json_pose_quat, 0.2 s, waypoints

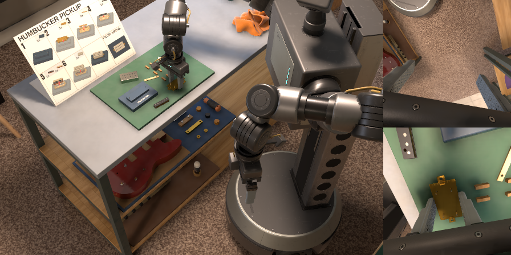R 472 -217 28, 0 1 -100, 62 -79 0, 40. L 348 436 294, 0 0 -100, 0 100 0, 110. Camera 546 1049 1301, -6 -63 -78, -99 13 -3
{"right": {"position": [0.472, -0.217, 0.028], "rotation": [0.003, -0.945, -0.326, -0.001], "gripper": 0.040}, "left": {"position": [0.348, 0.436, 0.294], "rotation": [0.000, 0.000, 1.000, 0.000], "gripper": 0.110}}

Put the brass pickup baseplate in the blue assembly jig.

{"right": {"position": [0.474, -0.218, 0.036], "rotation": [0.000, -0.946, -0.326, -0.002], "gripper": 0.034}, "left": {"position": [0.349, 0.435, 0.294]}}
